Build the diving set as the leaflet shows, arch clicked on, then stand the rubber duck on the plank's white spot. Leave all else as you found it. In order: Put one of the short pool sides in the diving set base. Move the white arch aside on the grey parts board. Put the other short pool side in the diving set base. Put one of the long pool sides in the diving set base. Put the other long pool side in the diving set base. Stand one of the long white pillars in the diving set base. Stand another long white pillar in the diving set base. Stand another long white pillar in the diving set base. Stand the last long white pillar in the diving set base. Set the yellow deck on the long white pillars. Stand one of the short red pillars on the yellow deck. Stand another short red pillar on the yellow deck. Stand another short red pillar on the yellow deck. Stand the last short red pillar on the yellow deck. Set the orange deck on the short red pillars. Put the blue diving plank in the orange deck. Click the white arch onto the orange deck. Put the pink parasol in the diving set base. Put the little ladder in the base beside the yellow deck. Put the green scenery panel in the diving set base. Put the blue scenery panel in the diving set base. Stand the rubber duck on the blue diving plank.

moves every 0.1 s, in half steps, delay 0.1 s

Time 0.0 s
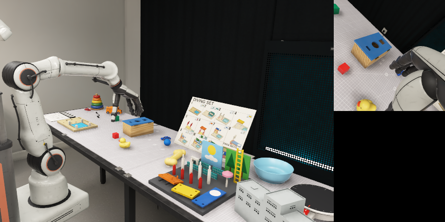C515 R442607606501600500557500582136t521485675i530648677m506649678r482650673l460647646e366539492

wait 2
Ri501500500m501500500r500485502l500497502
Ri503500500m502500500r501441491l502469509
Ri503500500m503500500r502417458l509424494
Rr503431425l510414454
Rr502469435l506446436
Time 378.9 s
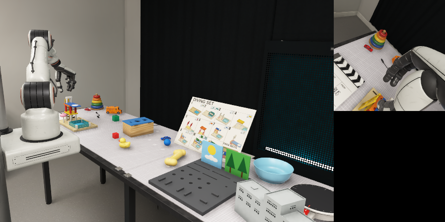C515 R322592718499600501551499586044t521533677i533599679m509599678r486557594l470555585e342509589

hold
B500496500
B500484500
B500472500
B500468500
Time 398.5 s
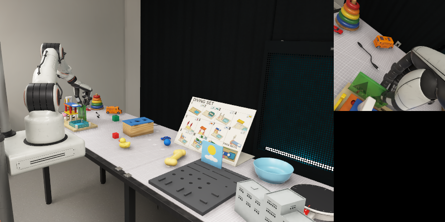C515 R352619718500600503570498572001t521554677i534577678m509576678r486561579l469560572e355524592

R499504497
R499506497
R499504497t499511497i499496499m499493497
R499502497t500504499i500499500m500498499
Rt500499500i500501500m500501500
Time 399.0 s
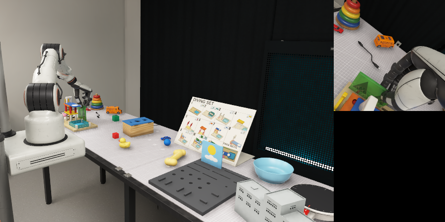C515 R352621718500600503570498572001t521554677i534577678m509576678r486561579l469560572e354524592

Rt500499500i500501500m500501500
Rt500498500i500502500m500502500
Rt500498500i500503500m500502500
Rt500495500i500506500m500507500r500499502l500499502
Rr501496504
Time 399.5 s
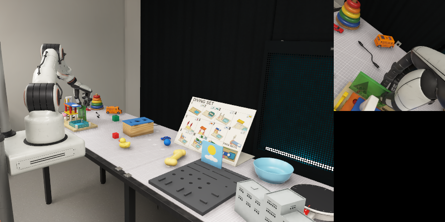C515 R352621718500600503570498572007t521551677i534580678m509579678r486561579l469560572e354525592

Rt500498499i500503500r500497509l501497507
Rr500499506l502496506
Rr500500504l501498507
Rr500500503l501499505
Rl500501504
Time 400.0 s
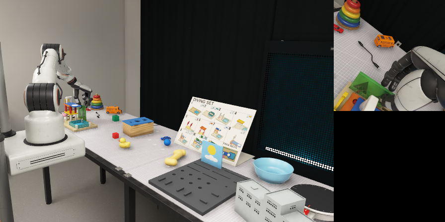C515 R352621718500600503570498572015t521548676i534584678m509584678r486557588l470555581e354525592

Rr500500503l501500503
Rr500500503
R501494498r500500503
R501480498
R503460495
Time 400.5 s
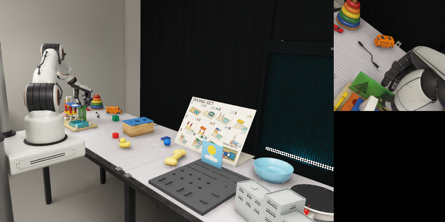C515 R352620718500600503570498572015t521548676i534584678m509584678r486557593l470555585e354525592

R514438485499500502500
R531432472496500502500
R558450453493500503500
R578480435492500505500
R587496428492500505500
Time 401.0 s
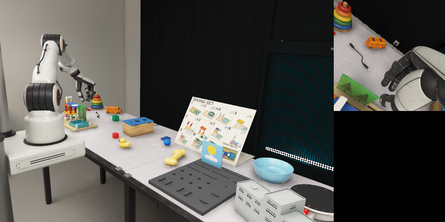C515 R361607710498600500570501572015t521548676i534584678m509585678r486557593l470555585e359513586

R584496429492502505500
R586498430491502504500
R588498429491502504500
R587498428491502504500
R585498427493502503500
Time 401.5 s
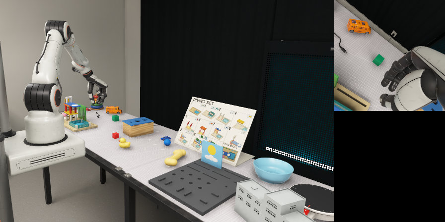C515 R384607690493600494570509571015t521548676i534584678m509585678r486557593l470555585e370498574

R585498427493502503500
R585498427493500503500
R587498428495500501500
R584498429495502501500
R585498427
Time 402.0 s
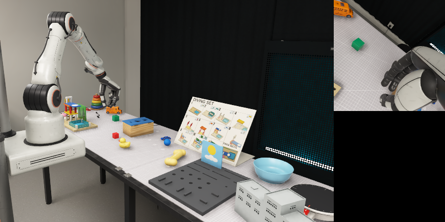C515 R407607671490599490570514570015t521548676i534584678m509585678r486557593l470555585e379489562

R585498427496502500500
R585498427
R582498428
R583498426497502501500
R586498425
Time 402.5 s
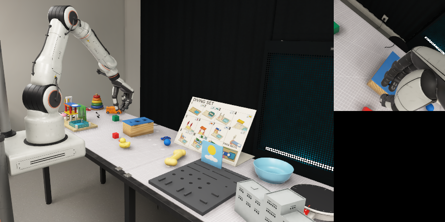C515 R430608651489599488571516569015t521548676i534584678m509585678r486557593l470555585e386484552

R586500425
R585498427
R585498427
R582498428
R583498426498502496500
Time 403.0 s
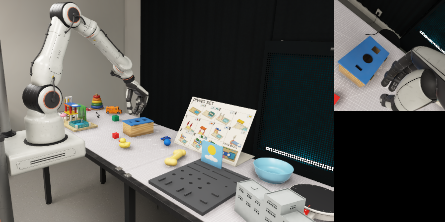C515 R454608631489598487571517568015t521548676i534584678m509585678r486557593l470555585e391482543

R583498426
R582498428
R582500428501502498500
R586500425
R586498425
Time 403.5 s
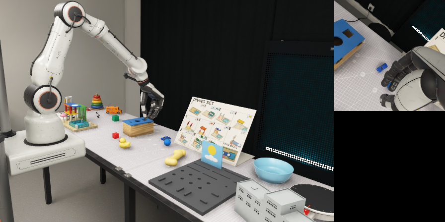C515 R477608612490599487573516567015t521548676i534584678m509585678r486557593l470555585e397482538

R585496427500500496500
R580498429501500494500
R581500427503502495500
R584500424503502495500
R583498426503502495500
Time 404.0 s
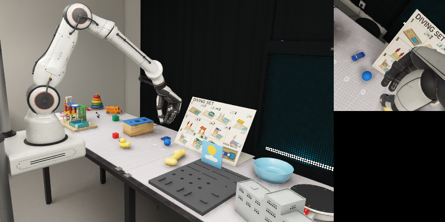C515 R500608592492599489574513566015t521548676i534584678m509585678r486557593l470555585e406484533

R581498430503502495500
R580498429505500496500
R583498426506500494500
R581498427507502492500
R581498427507502492500
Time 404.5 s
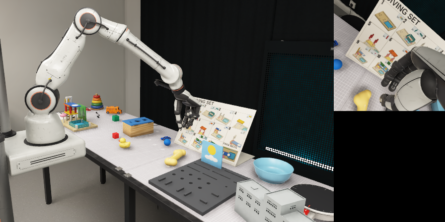C515 R523608572495600493574508567015t521548676i534584678m509585678r486557593l470555585e418488528

R582498425507502492500
R582498425507502492500
R581498427508502491500
R580500429508502491500
R566508439506502494500
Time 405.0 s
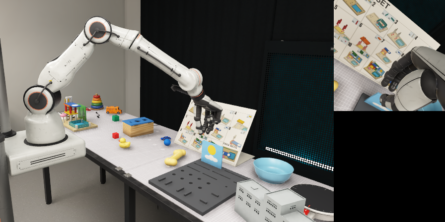C515 R546608552501600500575499566015t521548676i534584678m509585678r486557593l470555585e431497521

R551516453505502496500
R526524476
R507528492
R497518501
R496504502499500497500
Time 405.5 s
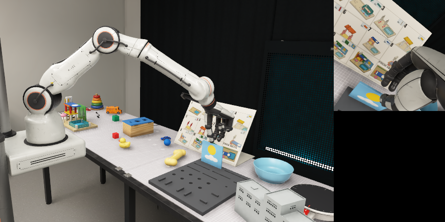C515 R556614544503600503576496565015t521548676i534584678m509585678r486557593l470555585e440505516

hold
R497498501
hold
hold
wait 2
R495498501
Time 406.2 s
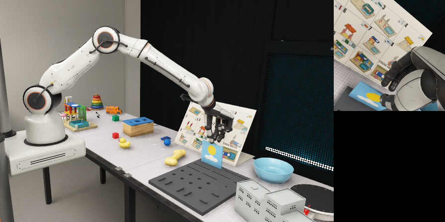C515 R556615544504600503576495565015t521548676i534584678m509585678r486557593l470555585e440505516

R493498503
hold
hold
hold
R497504501
R496512500
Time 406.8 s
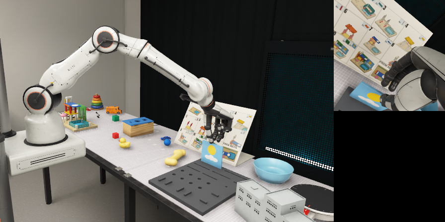C515 R556615544504600503576495565015t521548676i534584678m509585678r486557593l470555585e440505516

R496518500
R497518498
R497518498
R497516498
R497508501
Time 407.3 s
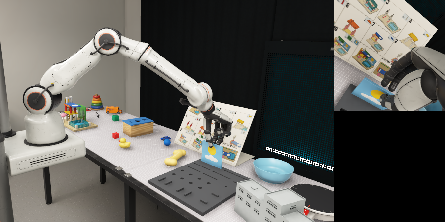C515 R555620544503600503576496565015t521548676i534584678m509585678r486557593l470555585e441507516

hold
hold
Rt501502500i500497500m500497500
Rt501504500i500495500m500495500
Ri500495500m500495500
Rt500504500i500494500m500495500
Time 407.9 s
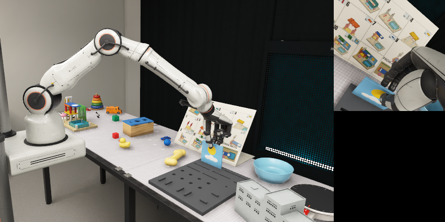C515 R555621544504600503576496565011t521550676i534582678m509582678r486557593l470555585e441507516

Rt500503500i500495500m500495500
Rt500504501i500494500m500494500
Rt500503499i499499499m500499499
Rt501509496i499497498m500497497r500500497l500501497
Rt501515494i498495497m499495496r500500496l501500496
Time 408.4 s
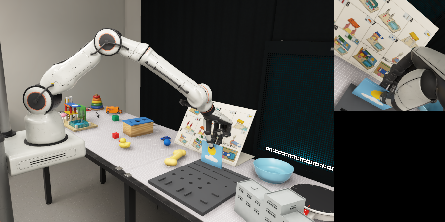C515 R555621544504600503576495565003t521552678i534576679m509576679r486557593l470555585e441507516

Rr500500496l501500496
R498494499i498493498m499493497r500500496l501501496
R498484499t502513496r500500496l501501496
R498472499r500501496
R497468501r500501496l500501497
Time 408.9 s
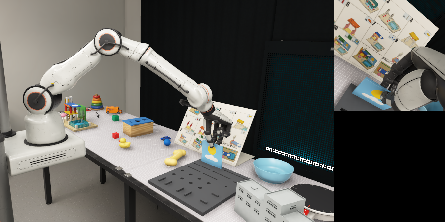C515 R555620544504600503576496565001t521554676i533576678m508577678r486557587l470557578e441507516

R497470501t502514496r499501496l500500497
R497482501m500495498r499501496l500501497
hold
Rm500494497r500502498l500501498
hold
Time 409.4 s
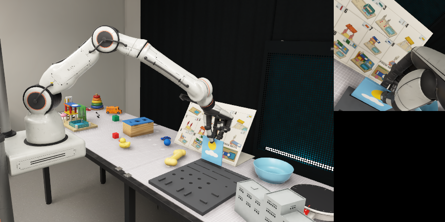C515 R555615544504600503576495565001t521554676i533576678m509577678r486558581l470558574e439505516

R496494500r500502499l500501499
R496480500
R495464504
R483450529
R468450558
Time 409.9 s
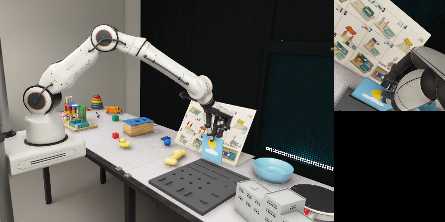C515 R555611545504600503576495565001t521554676i533576678m509577678r486560580l469559573e438503516

R455452580
R448458583
R440464585501500503500
R437470583
R433476581
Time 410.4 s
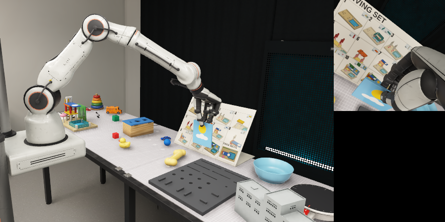C515 R544600565504600503576495565001t521554676i533576678m509576678r486560580l469559573e427494523

R431478580502498501500
R430480579
R430482579
R427482580
R427484580
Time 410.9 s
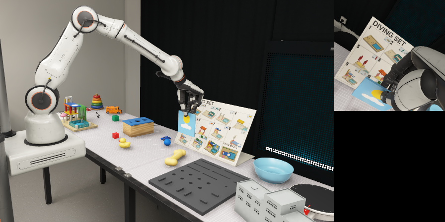C515 R525594587504600504576495565001t521554676i533576678m509576678r486560580l469559573e414486529

R425484579501498503500
R426486574
R423486575502500501500
R421488574
R422490572
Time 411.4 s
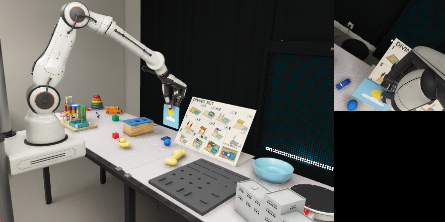C515 R505591609503600504575495566001t521554676i533576678m509576678r486560580l469559573e403482533

R423492571
R417492569503498502500
R416492567
R417494565
R416498564
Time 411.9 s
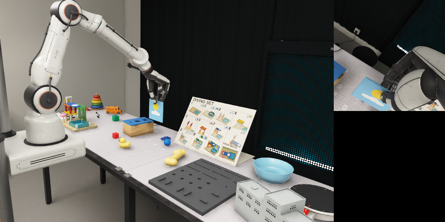C515 R483589629503600506575494566001t521554676i533576678m509576678r486560580l469559573e394480535

R415498561
R410498561
R411500556502500501500
R412502555
R409504555
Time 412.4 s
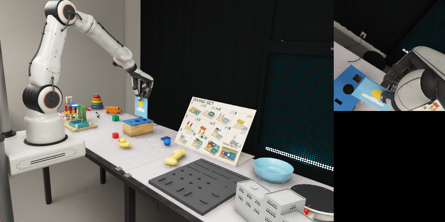C515 R460589647503600506574494566001t521554676i533576678m509576678r486560580l469559573e388480539

R407506554502500501500
R407506552
R408506550
R408508550
R406510549503498502500
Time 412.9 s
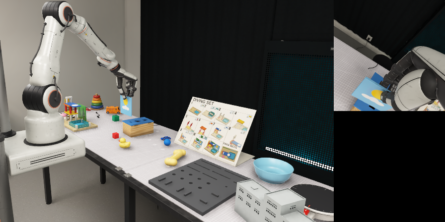C515 R434591662503600507575493566001t521554676i533576678m509576678r486560580l469559573e383481545

R407510547
R409510548
R408512550
R406514549
R406518549
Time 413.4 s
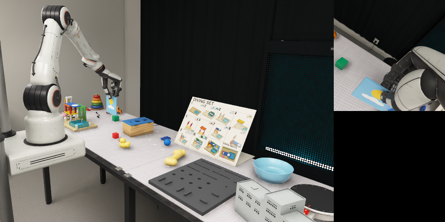C515 R409594677503600508574493567001t521554676i533576678m509576678r486560580l469559573e377485555

R407522547
R411526545503500502500
R411530545503498502500t501514495i499494497m499495498r499501499
R414534542
R424536538
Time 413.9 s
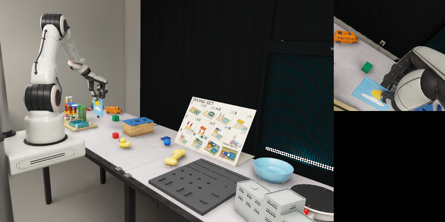C515 R383601691502600508574493567001t521554676i533576678m509577678r486560580l469559573e368493567

R445542526
R469546514
R489542503
R500532500
R502516497
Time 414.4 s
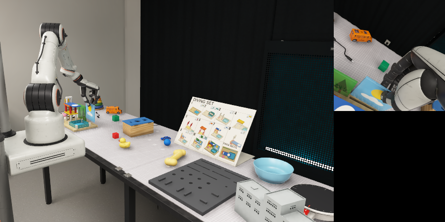C515 R371613697502600508574493567001t521554676i534577678m508577678r485561579l469559572e363501577

hold
R501496498
hold
hold
hold
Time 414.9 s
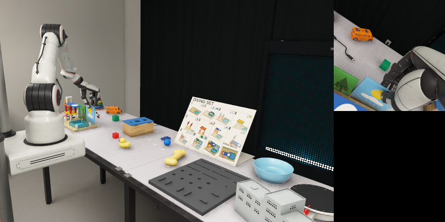C515 R371616697501600509574493567001t521554676i534577678m508577678r485561579l469559572e363502577

hold
hold
R500498496
R503498495
hold
R502496497
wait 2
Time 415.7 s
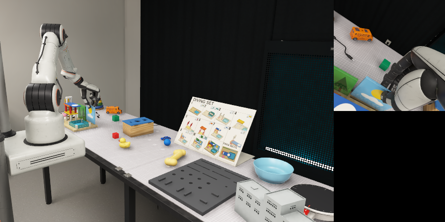C515 R371616697501600509574493567001t521554676i534577678m508577678r485561579l469559572e363502577

R497502498498500496500
R493506496497500493500
R495508497
R499506497
R503506495
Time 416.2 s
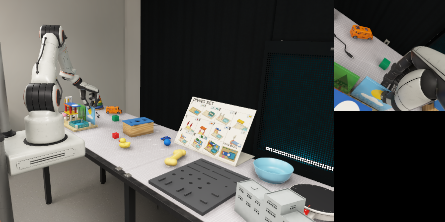C515 R371617697504600507574492567001t521554676i534577678m508577678r485561579l469559572e362503578

R504504493
R498504499498498496500
R493504503496500495500
R493504503496500495500
hold
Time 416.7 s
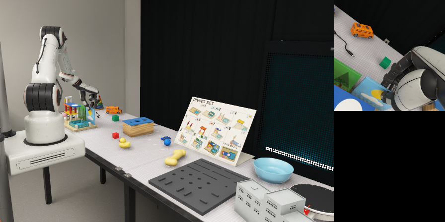C515 R370620697507600505573492568001t521554676i534577678m508577678r485561579l469559572e361504580

hold
hold
R499500497
R499504497
R499506497
R500506500t500509497i499495499m500495498
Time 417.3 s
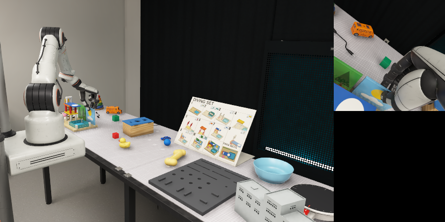C515 R370620697507600505573491568001t521554676i534577678m508577678r485561579l469559572e361505580

Rt500503499i500498499m500498499
Rt500499500i500501500m500501500
Rt500499500i500502500m500502500
Rt500499500i500502500m500502500
Rt500498500i500502500m500502500
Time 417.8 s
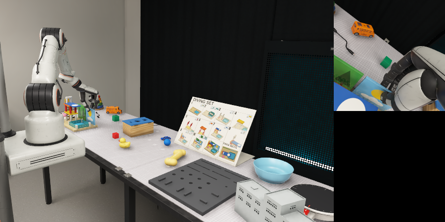C515 R370621697507600505573491568005t521552676i534578678m508579678r485561579l469559572e360506581

Rt500496500i500504500m500504500
Ri500505500m500505500r500499502l500499502
Rt500498500l500500504
Rr500497508l500498504
Ri500501500r500498506l501497508
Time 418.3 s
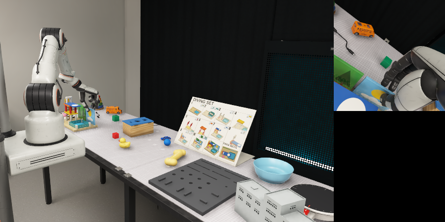C515 R370621697507600505573491568014t521549676i534584678m508584678r486560582l468559575e360506581

Rr500499504l501498506
Rr500500503l501501504
Rt500500501r500500503l501500503
Rr500500503
R500494496r500500503
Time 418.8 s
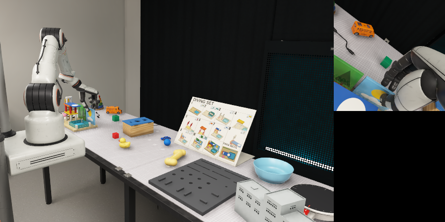C515 R370621697507600505573491568015t521548677i534584678m508584678r486558590l469556583e360506581

R500480496r500500503l501499501
R504466493500504500500t500498500i500502500m500502500
R516468477502518501500t500492500i500508500m500508500r500500502
R528480461502530501500t500487500i500513500m500513500
R533490452500536500500t500483500i500516500m500516500
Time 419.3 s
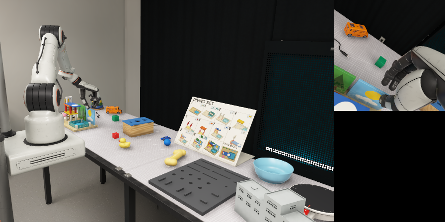C515 R372616694507600505579491561024t521544677i534589678m509589678r486557593l470555585e361503579

R533498452500538500500t501483500i500517500m500517500
R532500454501538498500t501486500i500514500m500514500
R535502453499538497500
R536502451498538499500
R536502451498538499500
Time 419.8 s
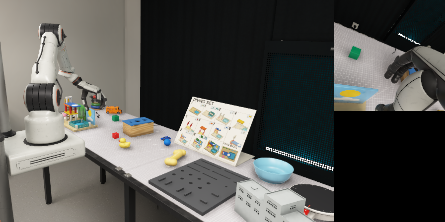C515 R382615682509600504595490530067t522523677i534611678m509611678r486557594l470555585e361501577

R534500450498538499500
R533500452500538500500
R536502451500538500500
R536502451500538500500
R535502453500538500500
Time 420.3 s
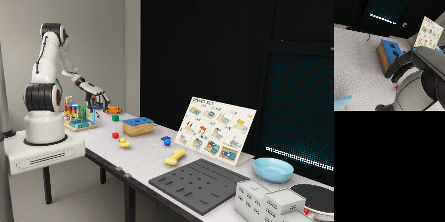C515 R391616669509600502599491494068t522522677i534611678m509611678r486558594l470555585e364501577

R535502453499536502500
R536502451497536501500
R536500451498538499500
R535500453500538500500
R534500455500538500500
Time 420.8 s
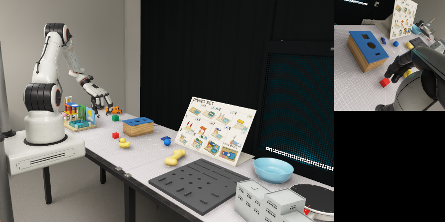C515 R401616657509600500591492460068t522522677i534611678m509611678r486558594l470555585e368501577

R535500453500538500500
R532502454499538502500
R535502453499538502500
R534500455502536501500
R535500453502538501500
